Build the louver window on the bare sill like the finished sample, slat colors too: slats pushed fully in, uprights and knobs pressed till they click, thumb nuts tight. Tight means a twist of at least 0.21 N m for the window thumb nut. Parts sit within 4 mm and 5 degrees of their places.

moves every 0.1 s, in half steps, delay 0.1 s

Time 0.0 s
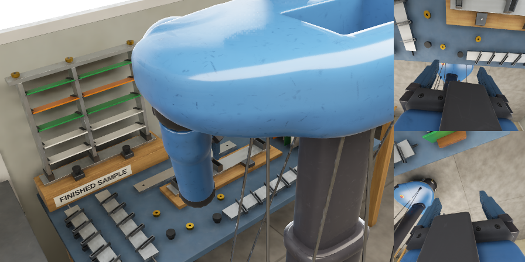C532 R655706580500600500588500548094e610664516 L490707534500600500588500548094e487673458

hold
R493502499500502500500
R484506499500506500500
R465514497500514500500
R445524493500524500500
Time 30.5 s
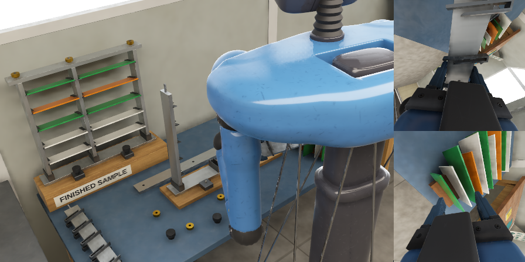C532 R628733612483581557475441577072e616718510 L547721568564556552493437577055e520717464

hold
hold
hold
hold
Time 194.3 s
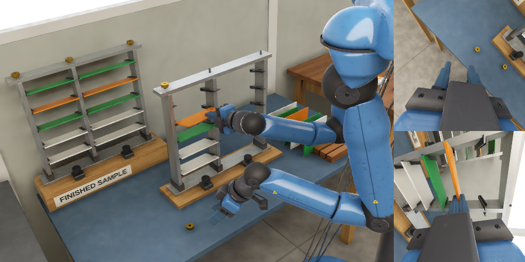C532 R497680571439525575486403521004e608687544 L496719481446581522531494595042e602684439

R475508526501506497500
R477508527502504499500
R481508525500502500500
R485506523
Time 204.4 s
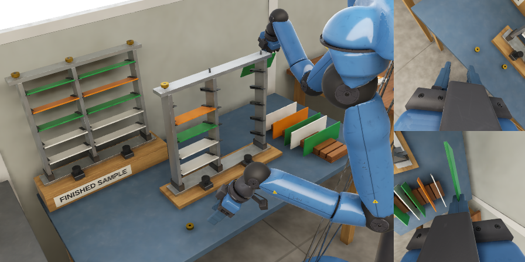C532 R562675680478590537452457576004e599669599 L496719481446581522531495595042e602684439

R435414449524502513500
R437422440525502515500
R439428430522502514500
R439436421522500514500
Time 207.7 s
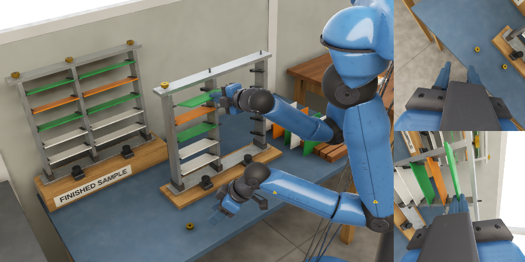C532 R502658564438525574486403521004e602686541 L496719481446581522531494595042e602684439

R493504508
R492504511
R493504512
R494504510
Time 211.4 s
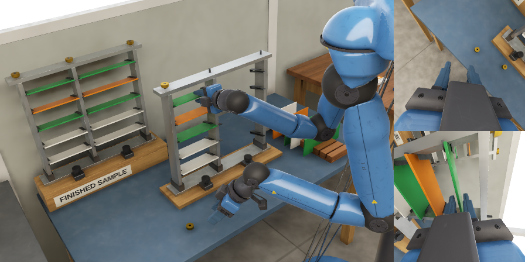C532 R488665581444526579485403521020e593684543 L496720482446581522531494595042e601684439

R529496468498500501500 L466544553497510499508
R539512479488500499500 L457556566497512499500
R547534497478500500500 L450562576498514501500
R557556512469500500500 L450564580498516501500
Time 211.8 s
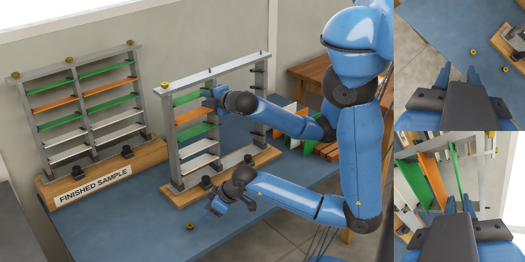C532 R494664575444527578485404523020e597685542 L490728491447581524536496593042e590687442

R566572521462500501500 L452564579496514502500
R572580525460502500500 L455564576496514500500
R574582524459502498500 L461562566497514499500
R574584524461502497500 L471554545498510501500
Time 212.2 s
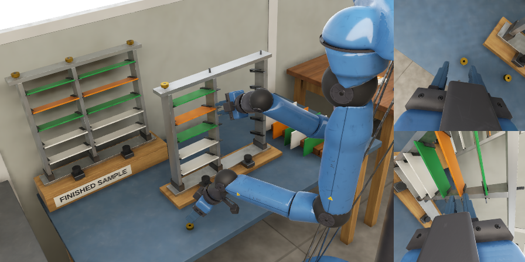C532 R509680578444549567486415550020e613688546 L477745511450582528548499588050e573688451

R575584521462502499500 L484548526498506501500
R576582518460504500500 L494546510
R576580518462504499500 L501538502
R575580517463504498500 L502522499
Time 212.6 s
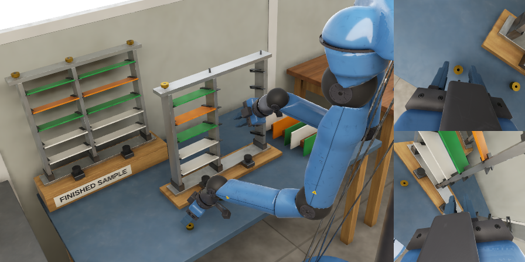C532 R526699583445567550486434574020e632688546 L473756518451582530552500585050e565688456

R569576513466506499500 L500508500
R556564510471506501500
R544548507478504500500
R529530506486502498500
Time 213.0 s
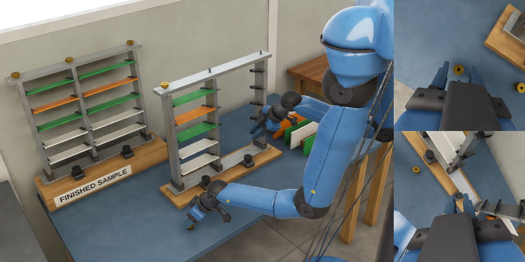C532 R541715586447578533489455589020e645685537 L473759518451582530552500585050e564687457

R517518503493502499500
hold
hold
hold
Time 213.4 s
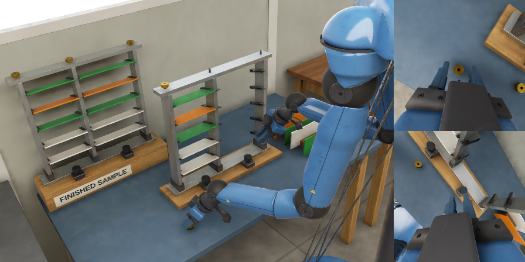C532 R545720587448581528490462592020e646684534 L473759518451582530552500585050e564687457

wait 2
L502500499
L503500501
hold
L500500500
hold
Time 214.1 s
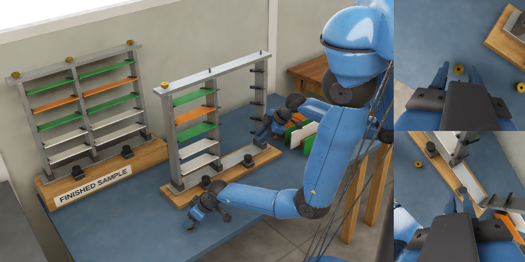C532 R545720587448581528490462592020e646684534 L473759518451582530552500585050e564687457

hold
L501506502
L501516502
L499522503
L499526503
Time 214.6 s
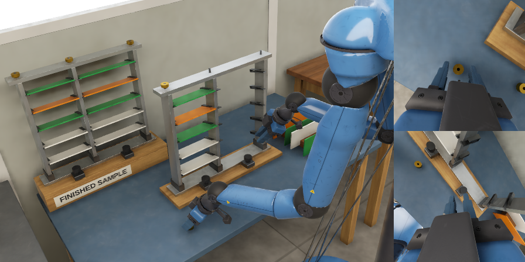C532 R545720587448581528490462592020e646684534 L473762518451582530552500585050e564687457

L500520500
L502512499
hold
hold
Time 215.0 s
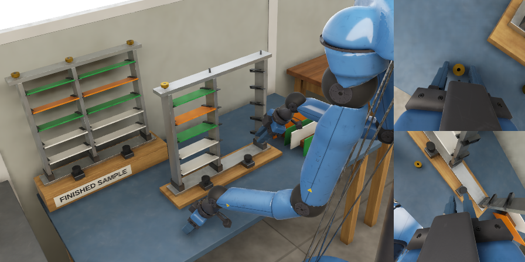C532 R545720587448581528490462592020e646684534 L473766518451582530552500585050e562687458

L500498500500500500460
L500500500500500500460
L500500500500500500460
hold
L500500500500500500460
L500500500500500500468
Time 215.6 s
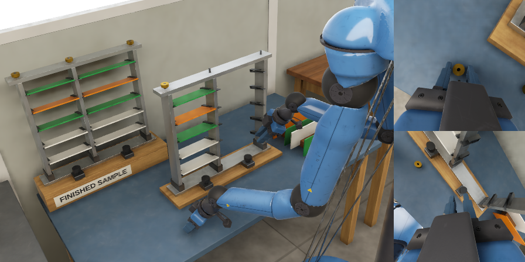C532 R545720587448581528490462592020e646684534 L473766518451582530552500585031e562687458

hold
hold
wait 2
L500488500
L500474500
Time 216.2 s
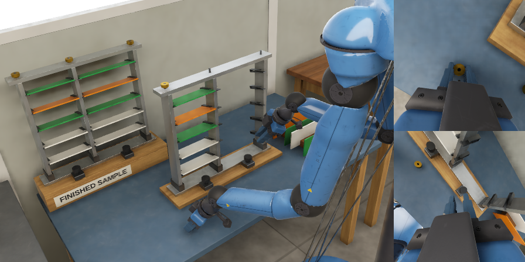C532 R545720587448581528490462592020e646684534 L473766518451582530552500585028e562687458

L501452502
L504430507501500502500
L506408522501504502500
L511398532501506502500
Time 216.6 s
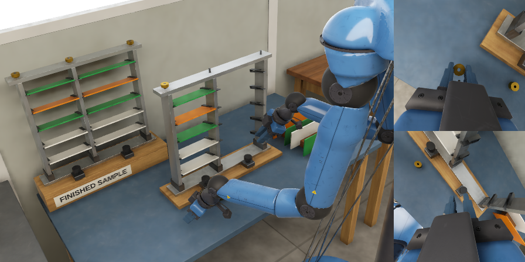C532 R545720587448581528490462592020e646684534 L474753520451582530552500585028e565688456

L516392541502506504500
L518392547502508504500
L519394548502508504500
L520394550501508502500
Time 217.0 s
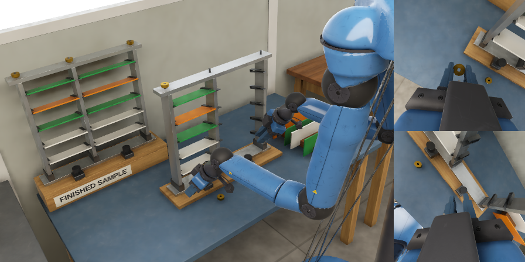C532 R545720587448581528490462592020e646684534 L478729529451580534557501582028e567688456

L523394551501508502500
L524394553501508502500
L524394553501508502500
L524394553501508502500
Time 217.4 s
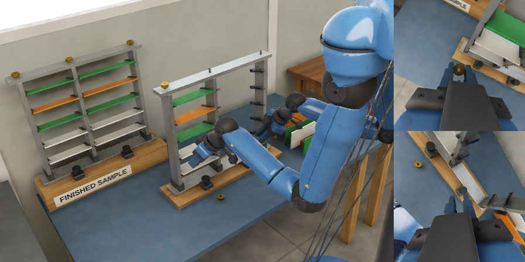C532 R545720587448581528490462592020e646684534 L483706540452579537562501579028e563687462

L526396552501508502500
L526396552501508502500
L526396554503510501500
L529398555503510501500
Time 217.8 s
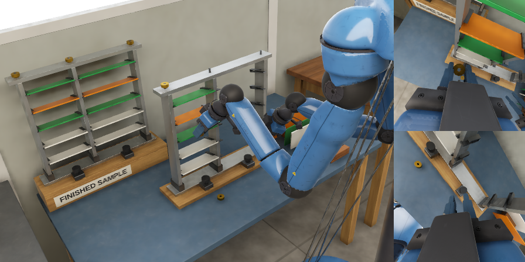C532 R545720587448581528490462592020e646684534 L489682551453578541567501575028e557683473

L528400557501510502500
L527400560502510504500
L525404565504508503500
L522408572503508501500
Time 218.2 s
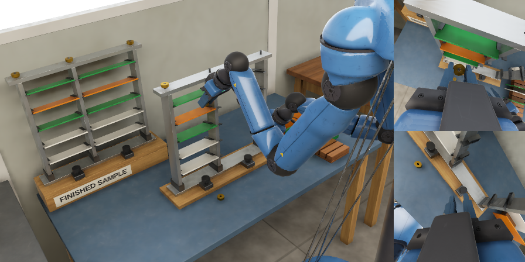C532 R545720587448581528490462592020e646684534 L495660564455577545572501569028e550675489

L516412579500510500500
L513420585499512498500
L510432589496512497500
L507446586495512494500
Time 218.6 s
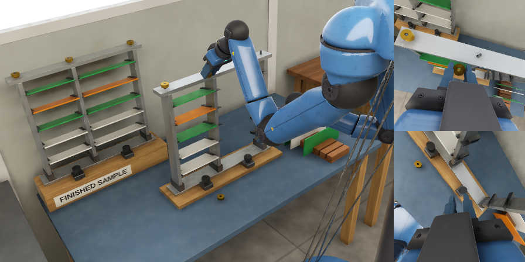C532 R545720587448581528490462592020e646684534 L498644580458577548576501565028e546661507

L507468573494510492500
L507490555494508492500
L503514530497506495500
L501530511
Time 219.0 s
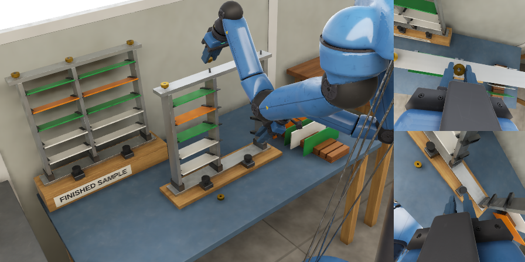C532 R545720587448581528490462592020e646684534 L500636597467582547581500558028e543646519

L498526501500500500500
L500512500
L500506500
hold
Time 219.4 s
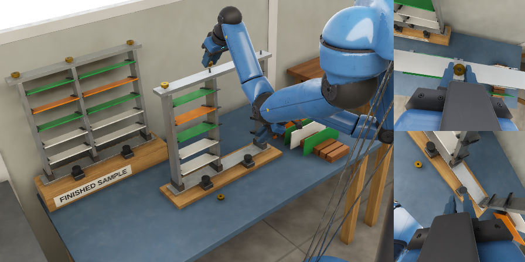C532 R545720587448581528490462592020e646684534 L500641598467582547582500558028e544648518

hold
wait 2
L502500499
L503502501
L503504501
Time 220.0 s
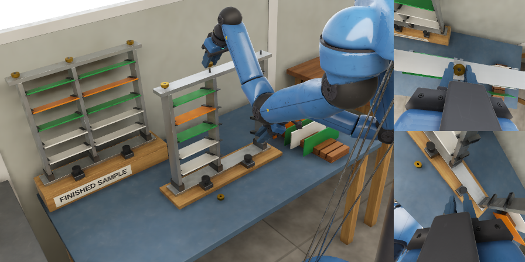C532 R545720587448581528490462592020e646684534 L500641598467582547582500558028e544648518

L502506499
L500506500
L500508500
L500510500
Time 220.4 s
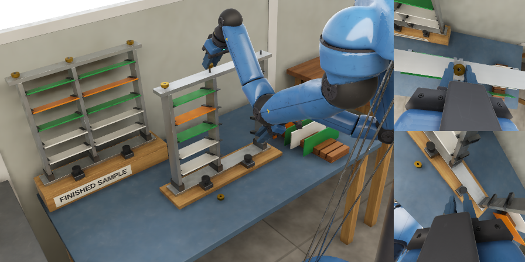C532 R545720587448581528490462592020e646684534 L500643598467582547582500558028e544649517

L502510499
L502510499
L500510500
L500510500
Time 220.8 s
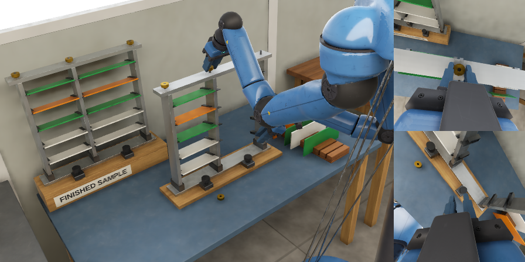C532 R545720587448581528490462592020e646684534 L501645598467582547582500558028e545650517

L500508500
L500504500
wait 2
L500500500
hold
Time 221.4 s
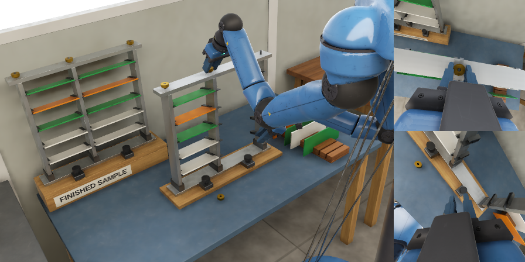C532 R545720587448581528490462592020e646684534 L500646598467582547582500558028e545651516

hold
hold
L500500500500500500514
hold
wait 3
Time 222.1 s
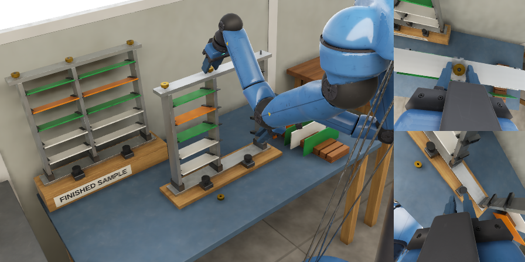C532 R545720587448581528490462592020e646684534 L500646598467582547582500558042e545651516

hold
L500496500
L500488500
L500478496
L501466488
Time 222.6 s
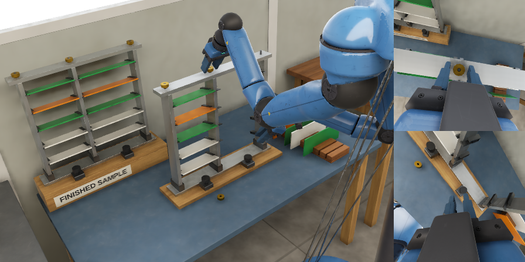C532 R545720587448581528490462592020e646684534 L500646598467582547582500558042e545650516

L501468475504496500500
L499488449510492502500
L497512426511490504500
L495534409510488502500
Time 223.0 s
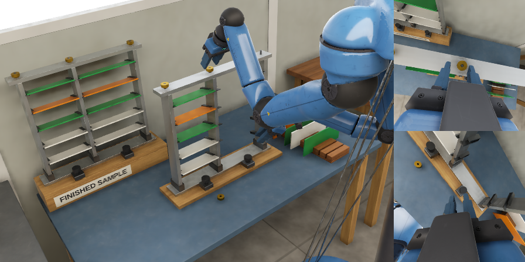C532 R545720587448581528490462592020e646684534 L501640592465580549580498560042e544652515

L494554401509486500500
L491566400506486499500
L490572402504486498500
L487576406501484497500
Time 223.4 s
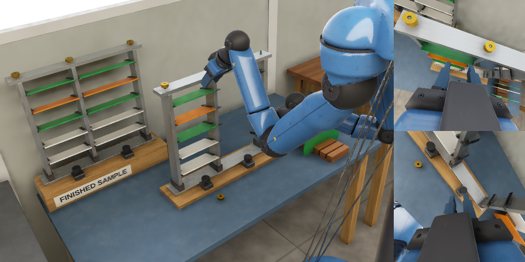C532 R545720587448581528490462592020e646684534 L499651571460576551574494567042e547669498

L486578409501484497500
L486580409498486496500
L488578408498486496500
L492576406498484496500
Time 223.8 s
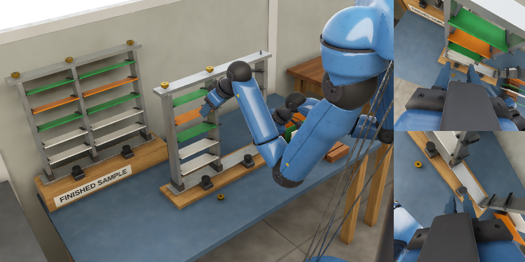C532 R545720587448581528490462592020e646684534 L496665553456576547566492574042e554681479

L495574404498484496500
L497572403499484498500
L499572402499482498500
L503570403496482497500
